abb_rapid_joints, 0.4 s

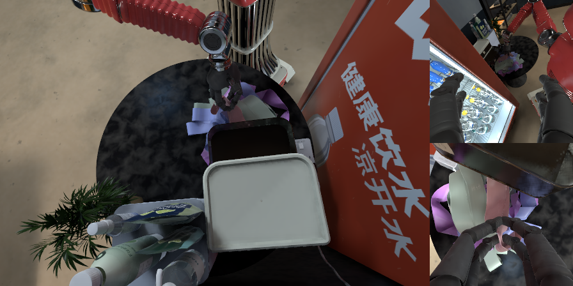R joints 57 118 -54 138 -97 69 -39, 320 -513 904, 25 -21 -94, -37 -92 11, 0, tips 19 -3 146, 18 6 148, -18 7 148, -18 -8 147. L joints 117 37 -47 91 -48 88 -128, 402 66 1338, -4 -82 -57, -89 29 -36, 126, tips 18 74 147, 18 -74 147, -18 -74 147, -18 74 147. Torso joints 327. Camera 548 -728 1557, -26 12 -96, 76 64 -12
T_ROB_R: MoveAbsJ [57.1,117.9,-54.1,137.8,-97.4,68.6,-39.4], vmax, fine, tool0;
T_ROB_R: g_MoveTo 0.0;
T_ROB_R: Set_thumb [18.7,-3.2,146.4];
T_ROB_R: Set_index [18.4,5.7,147.5];
T_ROB_R: Set_middle [-18.4,7.3,147.7];
T_ROB_R: Set_ring [-18.4,-7.7,147.1];
T_ROB_L: MoveAbsJ [117.0,36.9,-47.4,90.8,-47.7,87.9,-128.3], vmax, fine, tool0;
T_ROB_L: g_MoveTo 126.1;
T_ROB_L: Set_thumb [18.4,74.0,146.6];
T_ROB_L: Set_index [18.4,-74.1,146.5];
T_ROB_L: Set_middle [-18.4,-74.1,146.5];
T_ROB_L: Set_ring [-18.4,74.1,146.5];
Set_torso [326.8];

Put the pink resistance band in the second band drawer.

T_ROB_R: MoveAbsJ [58.6,117.1,-41.3,134.6,-87.4,79.4,-56.0], vmax, fine, tool0;
T_ROB_R: Set_thumb [18.5,23.8,128.8];
T_ROB_R: Set_index [18.4,-34.7,118.3];
T_ROB_R: Set_middle [-18.4,-33.6,117.8];
T_ROB_R: Set_ring [-18.4,33.0,118.4];
T_ROB_L: MoveAbsJ [116.8,37.0,-47.5,91.0,-47.8,87.8,-128.3], vmax, fine, tool0;
Set_torso [327.8];
